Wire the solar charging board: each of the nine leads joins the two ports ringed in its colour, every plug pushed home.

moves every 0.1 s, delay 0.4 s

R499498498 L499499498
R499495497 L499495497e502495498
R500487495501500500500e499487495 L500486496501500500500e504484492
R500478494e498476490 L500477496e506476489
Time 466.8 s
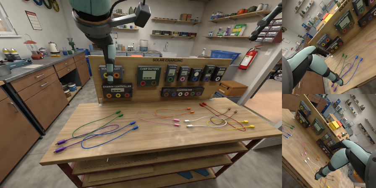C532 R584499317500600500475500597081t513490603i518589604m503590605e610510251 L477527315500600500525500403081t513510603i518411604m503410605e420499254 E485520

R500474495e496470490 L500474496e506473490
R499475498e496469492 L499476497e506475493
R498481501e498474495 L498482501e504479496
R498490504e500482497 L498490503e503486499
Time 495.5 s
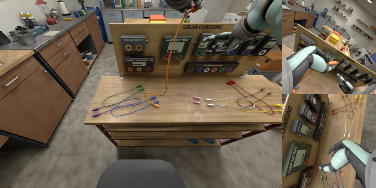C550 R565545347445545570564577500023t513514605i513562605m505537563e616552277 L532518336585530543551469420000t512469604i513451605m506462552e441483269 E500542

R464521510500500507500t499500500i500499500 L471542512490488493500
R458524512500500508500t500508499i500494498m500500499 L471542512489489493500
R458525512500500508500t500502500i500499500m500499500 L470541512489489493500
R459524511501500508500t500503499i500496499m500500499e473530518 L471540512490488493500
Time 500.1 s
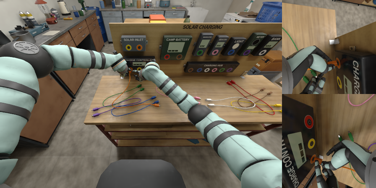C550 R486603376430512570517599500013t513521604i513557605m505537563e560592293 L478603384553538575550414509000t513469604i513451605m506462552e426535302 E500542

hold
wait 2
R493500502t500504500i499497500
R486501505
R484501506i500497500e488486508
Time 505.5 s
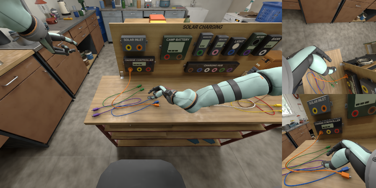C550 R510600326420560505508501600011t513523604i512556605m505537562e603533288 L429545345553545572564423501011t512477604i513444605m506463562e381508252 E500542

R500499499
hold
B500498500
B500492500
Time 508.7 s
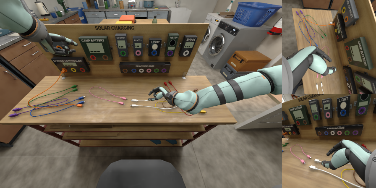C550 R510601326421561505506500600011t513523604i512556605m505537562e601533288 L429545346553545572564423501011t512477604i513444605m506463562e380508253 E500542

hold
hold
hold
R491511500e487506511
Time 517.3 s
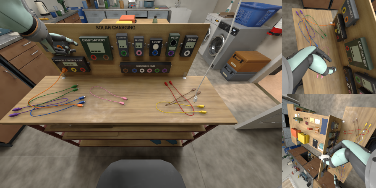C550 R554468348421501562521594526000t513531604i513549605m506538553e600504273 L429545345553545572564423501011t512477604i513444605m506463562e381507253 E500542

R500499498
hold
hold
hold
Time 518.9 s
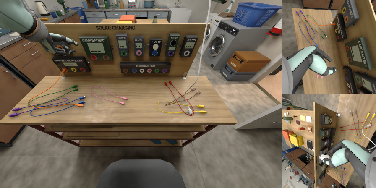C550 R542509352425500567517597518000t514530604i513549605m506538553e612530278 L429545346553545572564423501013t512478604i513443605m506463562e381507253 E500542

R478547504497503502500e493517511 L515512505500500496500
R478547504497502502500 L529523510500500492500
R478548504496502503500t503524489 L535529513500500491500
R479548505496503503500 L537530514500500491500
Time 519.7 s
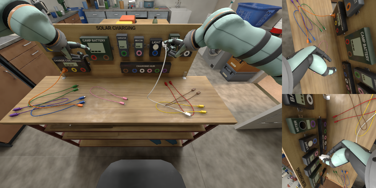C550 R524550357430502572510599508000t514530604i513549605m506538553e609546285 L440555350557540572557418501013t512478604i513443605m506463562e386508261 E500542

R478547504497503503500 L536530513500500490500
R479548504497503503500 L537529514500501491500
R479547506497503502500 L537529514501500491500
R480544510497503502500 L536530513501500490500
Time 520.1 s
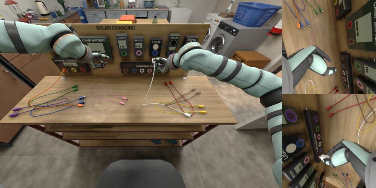C550 R514572359433503574507600502000t513530604i513549605m506538553e602558290 L456568356562532571545411500013t512478604i513443605m506463562e393511274 E500542

R485535522498502502500 L535529512500500490500
R492525533 L533527511500500491500
R498514532 L527522509501500493500
R501505525500500500500 L519515507501500494500
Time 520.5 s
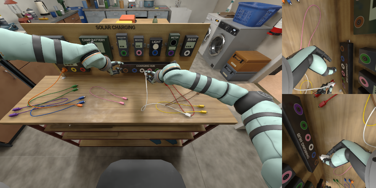C550 R503596363437504577503600497000t513530604i513549605m506538553e590575293 L474583364567522571531405500013t512478604i513443605m506463562e404522290 E500542

R501500514 L511508503e510512507
R500498506 L506503500
R501498502 L503500499
hold
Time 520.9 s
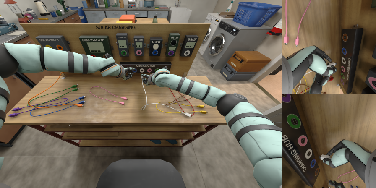C550 R500606374437504578501600495000t513530604i513549605m506538553e583577296 L486593368569514571520402500013t512478604i513443605m506463562e410532296 E500542

hold
R500498499
hold
hold
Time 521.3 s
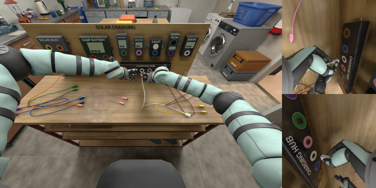C550 R500607379437504578501600495000t513530604i513549605m506538553e580576297 L490595370569512571517401500013t512478604i513443605m506463562e413535298 E500542

hold
hold
R501498498 L499499498
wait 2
R500498498
hold
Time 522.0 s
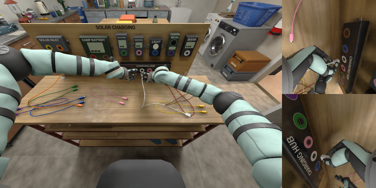C550 R500607379437505578501600495000t513530604i513549605m506538553e580576297 L489596370569512571517401500013t512478604i513443605m506463562e412535298 E500542

hold
R500498504500501500500 L503501504
R500498508 L505504509
R500498507 L505506511
R500498505 L505506510
R500498504 L504508507
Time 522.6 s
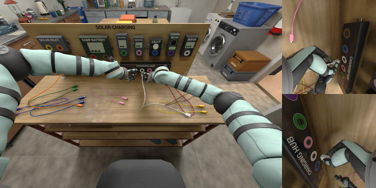C550 R500606379438505578501600495000t513530604i513549605m506538553e580576297 L490596371569512571517402500013t512478604i513443605m506463562e413536298 E500542

R500498504 L503510504
R500498503 L502512501
R500498503 L500512499
R500498502 L499507499
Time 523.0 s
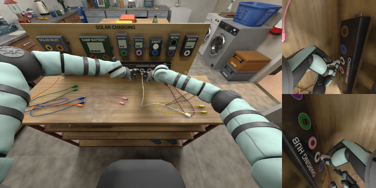C550 R500606382438505578501600495000t513530604i513549605m506538553e578575298 L492599375569512571517402500013t512478604i513443605m506463562e417538299 E500542

R500498501
hold
hold
L507500501t500496500i500505500
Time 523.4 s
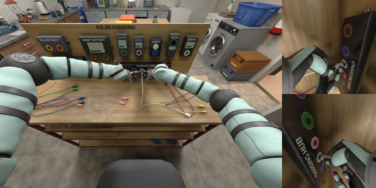C550 R500606384438505578501600495000t513531604i513549605m506538553e577575299 L492605376569512571517401500013t512478604i513443605m506463562e419542301 E500542

L514501503
L516502505t500496500e521502505
L515501504t500496500i500505500e519502504
L509500502i500505500
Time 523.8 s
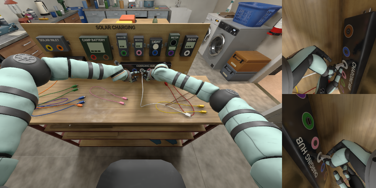C550 R500606384438505578501600495000t513531604i513549605m506538553e576574299 L493605377569512571517401500013t512478604i513443605m506463562e419543301 E500542

L503500499t500497500i500505500
Lt500497500i501506500
Lt500497500i501506500
Lt500497500i500500499
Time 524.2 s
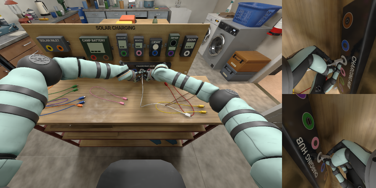C550 R500607385438505578501600495000t513531604i513549605m506538553e576575299 L499606379569512571517402500004t513473604i513450606m506463562e426545303 E500542

Lt500496500
R499498501 L499498502t500498500i500499499
R499497502 L499498504t500496499i501510498
R499497503 L499498504t501491496i503517495m500500497
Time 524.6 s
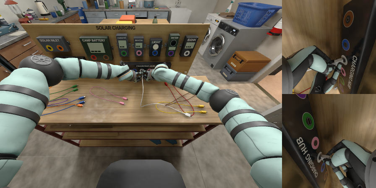C550 R500607385438505578501600495000t513530604i513549605m506538553e576575299 L499607379569512571517402500000t513470604i514453606m506463562e426545303 E500542

L500497505t502486494i504521492
R500497503 L500497506t502485494
L500497507i503519492m500500497
R499498503 L500496509
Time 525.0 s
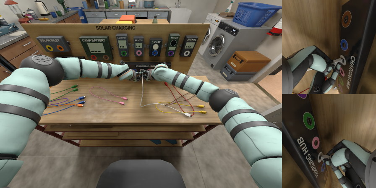C550 R500606385438505578501600495000t513531604i513549605m506538553e576574299 L499606380569512571517401500000t512469604i513453606m506463562e427545303 E500542

R499497503 L500496510m500500497
Rt502523489
Lm500500498
hold
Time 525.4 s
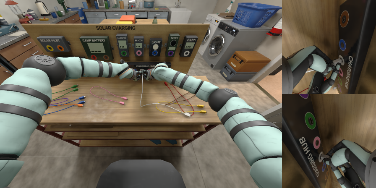C550 R500606386438505578502600495000t514531604i513549605m506538553e575574300 L499606382570512571517402500000t511469604i514454606m506463558e428545304 E500542

Lm500500498
Rt501521490
hold
Rt501516493i504480491 L500496507m500499498
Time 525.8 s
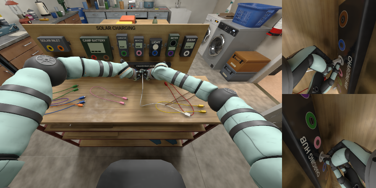C550 R500606387438505578502600495000t514532604i513550605m506538553e575574301 L499606383570513571517402501000t511468603i513453606m506463555e429545305 E500542

R500498501t500506498i501493498 L500498502t503492497i502514495m500500501
R500499500t500499500i500501500 L500499497t502502500i500501498m500500505
Rt501499500i500501500 L500500497t502509501i500492499m500501508
R501498498t501498500i500502500 L499498498t501509501i499490499m500500505
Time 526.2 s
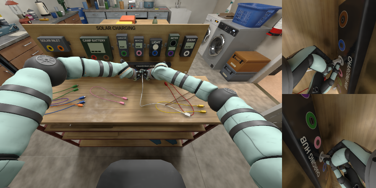C550 R500606387438505578502600495000t513532603i513550605m506538553e575574301 L499606383570513571517402501000t511467603i513453606m506463554e429545305 E500542

R509495491t501498500i500502500 L491493496t501509501i499490499
R518492483t500495500i500504500m500500501 L483488492t500505500i499495500m499500502e485489496
R525487472t500495500m500501503 L477484479t500502500i500499500
R528482464t500495501m500500504 L474481468501501500500
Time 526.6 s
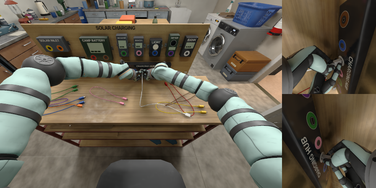C550 R500606386438505578501600495003t513530604i513552605m506538553e575574299 L499606381569512571517402500002t512472604i513451605m506463559e428544303 E500542

R531475464500499497500i500500499m500500505 L474483466503504502500t500499500m500500501
R533470469500498493500i500499500 L475488471507508505500
R534465476500498489500t500499500m500498504 L479493479512514507500
R534462481500497487500m500499504 L482496486516519509500
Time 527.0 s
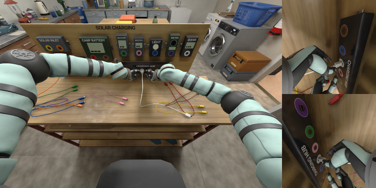C550 R510601376438504579501600495010t513525604i513556606m506538555e590572294 L489600374569512571517402499012t513478604i513444605m505463562e415538299 E500542

R535461483499497486500 L483497488518521510500
R536459482499497486500 L483498488518520511500
R536459482500497486500 L484498489519520511500e480512488
R535459482500497486500 L485500489519521510500e479516487
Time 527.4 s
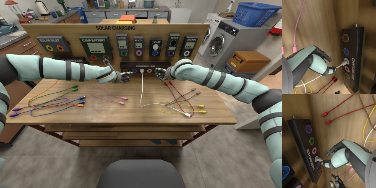C550 R523589366438511577513599496011t513523605i513556605m506537559e602563289 L481597365579509561524404483011t513477604i513444605m505463562e404537294 E500542

R535459483500497486500 L484502491518520510500e484512489
R535459483499497486500 L484503492518520510500e488508491
R536459483499497486500 L486504491518520510500
R535460482500497486500 L487506491519520511500
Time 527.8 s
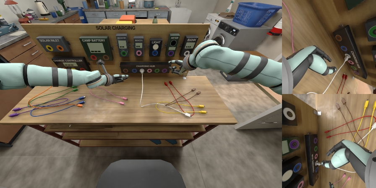C550 R541571358438526574536593497011t513523604i513556606m506537562e614544279 L474597359594510533528421445011t513477604i513444605m505463562e392541287 E500542

R534461483500497486500 L488507492519520511500e500497499
R531465484499498487500 L489509492518520510500
R519477490500499492500 L489510492518520510500
L489512492518520511500e504500504
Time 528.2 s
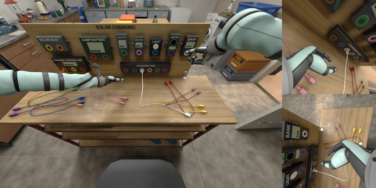C550 R557554350442538572555584499011t513523604i513556606m506537562e620532268 L468599355598520508518444419011t513477604i513444605m505463562e388542283 E500542

R501498500 L489511493518520511500e506499506
R500499500 L490510493517519510500e505498504
L491508492516517509500
L492506492514515508500
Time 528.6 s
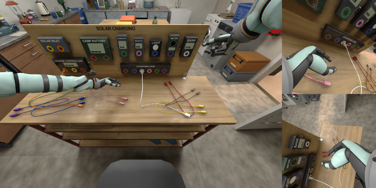C550 R565546347446545571564576501011t513523604i513556606m506537562e621528264 L463605351592537487498471404011t513477604i513444605m505463562e388543284 E500542

L494505493512514507500e507499506
L495504495511512506500
L497503497507507504500
L498501498
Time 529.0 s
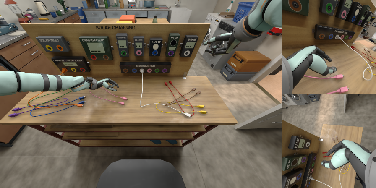C550 R565545346446545571564576501011t513523604i513556606m506537562e621528263 L459610348582552476477490403011t513477604i513444605m505463562e389542284 E500542

hold
hold
hold
L515510493500499500500
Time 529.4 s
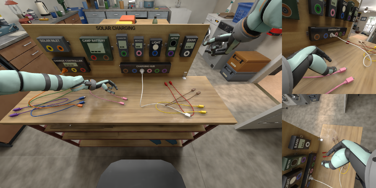C550 R565546347446545571564576501011t513523604i513556606m506537562e621528264 L457612347574561472464501407011t513477604i513444605m505463562e390543285 E500542

L528521487500497500500
L527522487500497500500
L520519490500497500500
L514516493
L508513496
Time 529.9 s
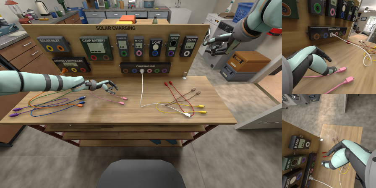C550 R565546347446545571564576501011t513523604i513556606m506537562e621528264 L459614346574561472465500406011t513477604i513444605m505463562e391544286 E500542

L503507498
hold
L500498499
hold
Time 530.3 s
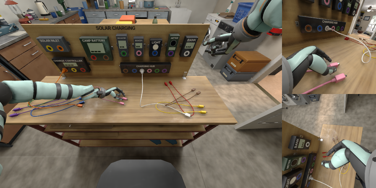C550 R565546347446545571564576501011t513523604i513556606m506537562e621528264 L469624342575561475468500405011t513477604i513444605m505463562e391554287 E500542

Lt500498500i500502500
Lt500495500i500504500
hold
Lt500496500i500504500
Lt500496500i500504500
Lt500496500i500504500
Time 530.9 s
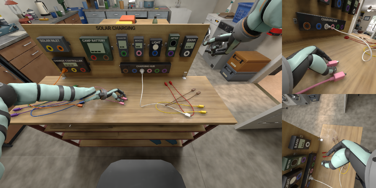C550 R565546347446545571564576501011t513523604i513556606m506537562e621528264 L469626342575561475468500405010t513476604i513445605m505463562e392555287 E500542

Lt500496500i501505500
Lt500495498i501505498
Lt502485494i503515494m500500498
L500499499t503476489i504523489m500500497
